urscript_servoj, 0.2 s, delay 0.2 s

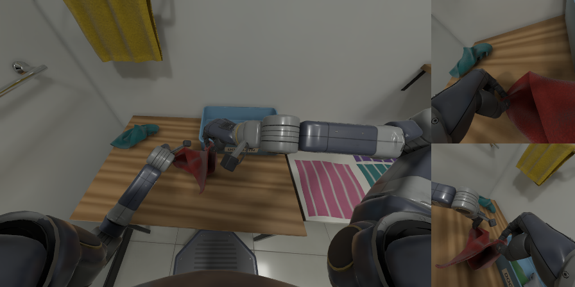R joints 41 93 -84 128 58 -53 55, 386 16 242, 14 25 -96, 68 68 28, 0, tips 15 37 124, 17 55 124, 7 45 63, -10 43 56, -22 42 51. L joints 64 26 -87 108 -5 -83 65, 479 209 16, 10 -9 -99, -83 -55 -3, 0, tips 16 -38 123, 16 -55 124, 7 -45 63, -11 -43 56, -22 -42 51. Torso joints 501. Base. Head 0 52. Camera 107 0 615, 61 0 -79, 0 -100 0
servoj([0.7205, 1.6210, -1.4631, 2.2335, 1.0153, -0.9247, 0.9550]) # right
rq_move(255) # right
set_thumb([0.015, 0.037, 0.124]) # right
set_index([0.017, 0.055, 0.124]) # right
set_middle([0.007, 0.045, 0.063]) # right
set_ring([-0.010, 0.043, 0.056]) # right
set_little([-0.022, 0.042, 0.051]) # right
servoj([1.1126, 0.4456, -1.5252, 1.8812, -0.0934, -1.4523, 1.1321]) # left
rq_move(255) # left
set_thumb([0.016, -0.038, 0.123]) # left
set_index([0.016, -0.055, 0.124]) # left
set_middle([0.007, -0.045, 0.063]) # left
set_ring([-0.011, -0.043, 0.056]) # left
set_little([-0.022, -0.042, 0.051]) # left
set_torso([0.501])
set_base([0.000, 0.000, 0.0000])
set_head([0.0003, 0.9083])

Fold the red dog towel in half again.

servoj([0.7118, 1.6112, -1.4747, 2.2299, 0.9967, -0.9250, 0.9604]) # right
set_thumb([0.017, 0.048, 0.120]) # right
set_index([0.018, 0.047, 0.121]) # right
set_middle([0.007, 0.044, 0.063]) # right
set_ring([-0.010, 0.043, 0.055]) # right
set_little([-0.021, 0.042, 0.051]) # right
servoj([1.1220, 0.4516, -1.5280, 1.9329, -0.1127, -1.4731, 1.1188]) # left
set_thumb([0.016, -0.047, 0.120]) # left
set_index([0.017, -0.047, 0.121]) # left
set_middle([0.007, -0.044, 0.063]) # left
set_ring([-0.011, -0.043, 0.055]) # left
set_little([-0.022, -0.041, 0.051]) # left
set_base([0.000, 0.000, 0.0003])
